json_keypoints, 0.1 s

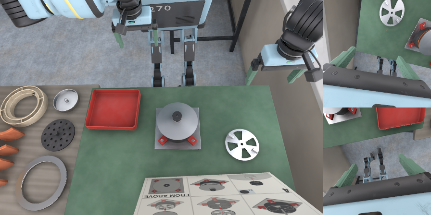R 350 -118 1072, 0 0 -100, 0 -100 0, 110. L 527 273 1072, -1 0 -100, 0 -100 0, 110. Base. Camera 854 -4 1569, -45 -7 -89, 1 100 -8
{"right": {"points": [350.4, -118.1, 1192.4, 349.9, -53.5, 1072.2, 349.8, -183.5, 1072.6]}, "left": {"points": [527.8, 273.7, 1192.4, 527.3, 208.4, 1072.6, 527.0, 338.4, 1072.3]}, "base": [0.0, 0.0, 0.000]}

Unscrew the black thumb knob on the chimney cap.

{"right": {"points": [344.9, -121.0, 1193.8, 344.9, -56.1, 1073.8, 344.9, -186.1, 1073.8]}, "left": {"points": [522.2, 270.6, 1195.8, 522.3, 205.6, 1075.8, 522.1, 335.6, 1075.8]}, "base": [6.4, 2.5, 0.000]}
